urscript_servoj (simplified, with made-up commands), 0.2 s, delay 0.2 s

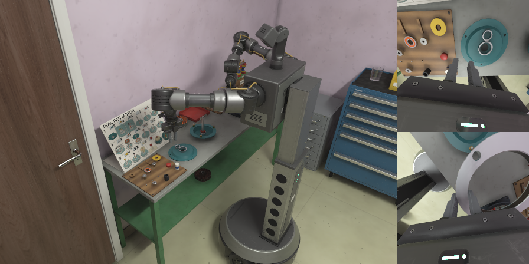R joints 102 15 -113 131 -67 -3 -45, 372 -124 172, -1 0 -100, 93 -38 -1, 24. L joints 97 46 -116 110 -69 -2 -45, 474 329 134, 0 0 -100, -30 -95 0, 23. Torso joints 804. Base. Camera -494 1378 1121, 50 -67 -55, -80 -60 0
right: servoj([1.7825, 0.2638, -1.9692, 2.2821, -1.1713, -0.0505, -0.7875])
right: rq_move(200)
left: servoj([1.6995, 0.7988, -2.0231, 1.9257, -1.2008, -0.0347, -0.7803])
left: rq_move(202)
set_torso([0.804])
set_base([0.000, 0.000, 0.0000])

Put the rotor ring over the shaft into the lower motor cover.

right: servoj([1.7839, 0.0417, -1.9349, 2.0378, -1.1659, 0.0183, -1.0259])
right: rq_move(220)
left: servoj([1.7001, 0.8006, -2.0228, 1.9272, -1.2008, -0.0345, -0.7807])
set_base([0.000, 0.000, -0.0001])
